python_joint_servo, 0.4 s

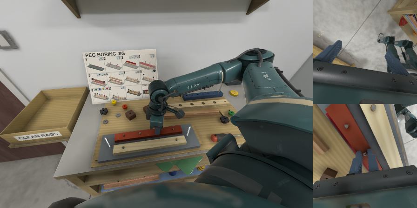R joints 92 63 -108 126 -99 77 18, 353 -242 60, 0 0 -100, -73 68 0, 15. L joints 47 114 -32 108 111 -101 4, 271 514 289, 0 0 -100, 0 -100 0, 110. Torso joints 427. Base. Head -36 42. Camera 97 -49 502, 60 -44 -67, -59 -81 0
right.servo_j([1.604, 1.094, -1.882, 2.200, -1.728, 1.336, 0.306])
right.gripper.move(0.015)
left.servo_j([0.826, 1.982, -0.564, 1.880, 1.931, -1.765, 0.077])
left.gripper.move(0.110)
torso.move(0.427)
base.move(0.000, 0.000, 0.000)
head.move(-0.626, 0.731)

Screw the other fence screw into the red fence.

right.servo_j([1.609, 1.092, -1.894, 2.200, -1.733, 1.328, -0.611])
left.servo_j([0.828, 1.983, -0.571, 1.883, 1.930, -1.760, 0.077])
torso.move(0.429)
